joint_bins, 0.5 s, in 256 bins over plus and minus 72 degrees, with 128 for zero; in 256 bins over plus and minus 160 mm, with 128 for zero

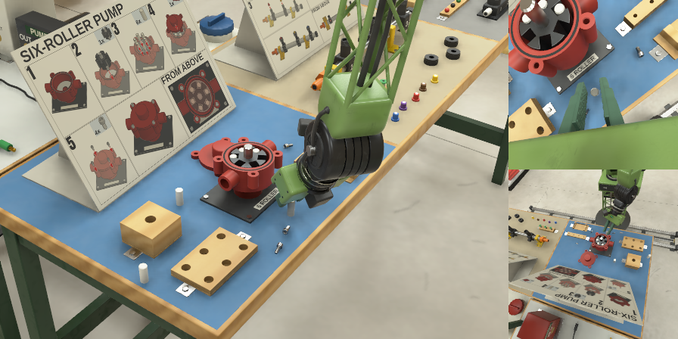R joints -15 33 140 -130 31 -10, 684 72 27, 53 -27 -81, -45 -89 0, 23. Torso joints 586. Camera 179 902 795, 46 -66 -59, -82 -58 1

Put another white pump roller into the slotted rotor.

128 128 128 128 127 128 19 128
